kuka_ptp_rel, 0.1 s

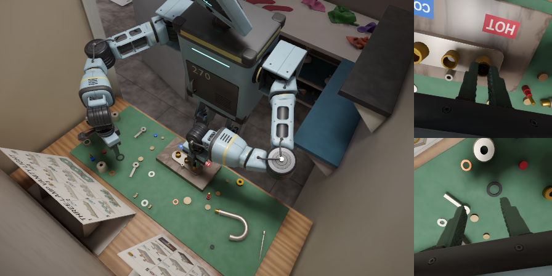R joints 90 34 -87 86 80 -86 66, 517 -192 140, 0 -1 -100, -24 -97 1, 50. L joints 84 34 -96 119 69 -84 86, 344 114 95, 1 0 -100, 1 100 0, 16. Torso joints 498. Base. Camera 805 412 1058, -51 -28 -81, -57 82 7

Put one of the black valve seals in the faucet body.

R: PTP_REL {A1 -0.06, A2 -0.03, A3 -0.03, A4 -0.06, A5 0.00, A6 0.03, A7 -0.02}
L: PTP_REL {A1 0.01, A2 0.05, A3 0.09, A4 -0.02, A5 0.23, A6 -0.02, A7 -0.16}
L: GRIP(9.8)
